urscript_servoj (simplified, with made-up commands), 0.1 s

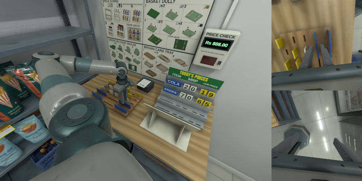R joints -15 130 20 118 -55 73 -145, 457 -391 351, 0 0 -100, 0 -100 0, 128. L joints 89 103 -104 124 -98 78 -44, 318 573 78, 0 0 -100, -91 -41 1, 27. Torso joints 766. Base. Head 57 41. Camera 99 72 640, 41 64 -65, 84 -54 0
right: servoj([-0.2584, 2.2701, 0.3469, 2.0648, -0.9543, 1.2811, -2.5238])
right: rq_move(0)
left: servoj([1.5490, 1.8062, -1.8099, 2.1694, -1.7134, 1.3559, -0.7650])
left: rq_move(201)
set_torso([0.766])
set_base([0.000, 0.000, 0.0000])
set_head([1.0004, 0.7083])

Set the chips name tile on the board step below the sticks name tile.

left: servoj([1.5405, 1.8000, -1.8246, 2.1642, -1.7239, 1.3352, -0.7614])
set_base([0.000, 0.000, -0.0004])
